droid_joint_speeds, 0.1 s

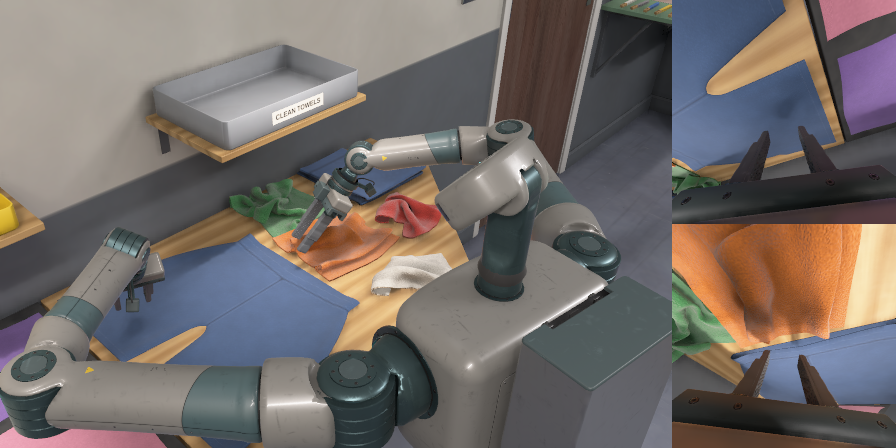R joints 93 37 -103 86 -70 46 -29, 735 -102 66, 21 54 -81, -94 35 -1, 51. L joints 87 54 -88 100 69 -64 40, 744 325 83, 51 -10 -85, 18 98 -1, 52. Torso joints 612. Base. Camera -395 611 1015, 67 -49 -56, -59 -81 0

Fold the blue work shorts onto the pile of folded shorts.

[-0.05, -0.14, -0.07, -0.09, -0.25, -0.35, 0.45, 0.60, -0.09, 0.03, 0.02, -0.09, -0.13, 0.24, -0.10, 0.59, 0.000, 0.000, 0.000, 0.00]
